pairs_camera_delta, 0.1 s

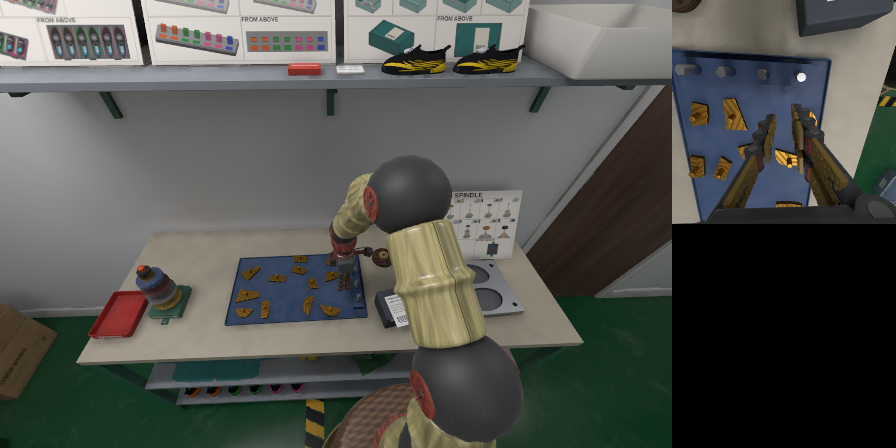R 25 211 959, 1 70 71, 16 70 -69, 21. Base. Camera 950, 0 -70 -72

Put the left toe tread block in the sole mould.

position x=-48 y=+10 z=-4 rotation rx=-0.1 ry=-0.4 rz=+0.3 | base forward=+0 left=+0 turn_left=+0.0
